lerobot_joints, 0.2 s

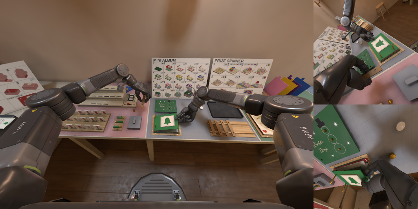R joints 80 37 -108 69 134 -70 82, 449 -123 57, -45 87 -22, 0 -25 -97, 6, tips 14 36 124, 24 58 125, 6 58 125, -10 43 56, -22 42 51. L joints 80 26 -85 62 114 -66 -64, 555 84 116, 0 -1 -100, 3 100 -1, 16, tips 15 -29 125, 24 -59 126, 7 -60 126, -10 -41 64, -22 -40 59. Torso joints 316. Base. Head 0 47. Camera 85 0 605, 66 0 -75, 0 -100 0
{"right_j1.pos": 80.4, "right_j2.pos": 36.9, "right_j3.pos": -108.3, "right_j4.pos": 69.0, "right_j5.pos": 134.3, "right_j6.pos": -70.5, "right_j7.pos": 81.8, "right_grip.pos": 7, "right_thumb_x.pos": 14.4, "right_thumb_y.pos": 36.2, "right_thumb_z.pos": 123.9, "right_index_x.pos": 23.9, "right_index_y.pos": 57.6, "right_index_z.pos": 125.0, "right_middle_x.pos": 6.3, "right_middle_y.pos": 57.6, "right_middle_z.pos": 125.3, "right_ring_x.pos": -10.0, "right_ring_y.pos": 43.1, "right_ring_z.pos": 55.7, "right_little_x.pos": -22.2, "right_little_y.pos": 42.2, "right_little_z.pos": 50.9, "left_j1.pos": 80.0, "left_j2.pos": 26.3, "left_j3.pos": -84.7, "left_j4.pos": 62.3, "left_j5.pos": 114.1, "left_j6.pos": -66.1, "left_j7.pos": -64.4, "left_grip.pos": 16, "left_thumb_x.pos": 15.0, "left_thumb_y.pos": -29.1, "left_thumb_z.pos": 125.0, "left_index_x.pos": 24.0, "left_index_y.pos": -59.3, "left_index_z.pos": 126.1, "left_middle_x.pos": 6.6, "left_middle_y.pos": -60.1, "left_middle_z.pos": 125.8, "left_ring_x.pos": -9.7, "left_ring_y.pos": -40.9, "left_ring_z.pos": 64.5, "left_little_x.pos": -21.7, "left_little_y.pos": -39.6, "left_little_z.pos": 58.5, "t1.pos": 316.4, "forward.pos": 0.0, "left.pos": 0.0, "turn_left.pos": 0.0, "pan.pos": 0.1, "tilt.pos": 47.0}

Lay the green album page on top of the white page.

{"right_j1.pos": 80.6, "right_j2.pos": 37.0, "right_j3.pos": -108.4, "right_j4.pos": 69.3, "right_j5.pos": 134.0, "right_j6.pos": -70.2, "right_j7.pos": 82.1, "right_grip.pos": 7, "right_thumb_x.pos": 14.4, "right_thumb_y.pos": 36.6, "right_thumb_z.pos": 123.7, "right_index_x.pos": 23.8, "right_index_y.pos": 58.0, "right_index_z.pos": 125.1, "right_middle_x.pos": 6.3, "right_middle_y.pos": 57.7, "right_middle_z.pos": 125.3, "right_ring_x.pos": -10.1, "right_ring_y.pos": 43.2, "right_ring_z.pos": 55.6, "right_little_x.pos": -21.8, "right_little_y.pos": 42.3, "right_little_z.pos": 50.9, "left_j1.pos": 80.0, "left_j2.pos": 26.3, "left_j3.pos": -84.7, "left_j4.pos": 62.3, "left_j5.pos": 114.1, "left_j6.pos": -66.1, "left_j7.pos": -64.4, "left_grip.pos": 1, "left_thumb_x.pos": 15.4, "left_thumb_y.pos": -32.4, "left_thumb_z.pos": 123.7, "left_index_x.pos": 23.7, "left_index_y.pos": -57.8, "left_index_z.pos": 125.7, "left_middle_x.pos": 6.5, "left_middle_y.pos": -58.4, "left_middle_z.pos": 124.9, "left_ring_x.pos": -9.7, "left_ring_y.pos": -40.9, "left_ring_z.pos": 64.5, "left_little_x.pos": -21.5, "left_little_y.pos": -39.6, "left_little_z.pos": 58.7, "t1.pos": 316.4, "forward.pos": 0.1, "left.pos": 0.0, "turn_left.pos": 0.0, "pan.pos": 0.1, "tilt.pos": 46.9}
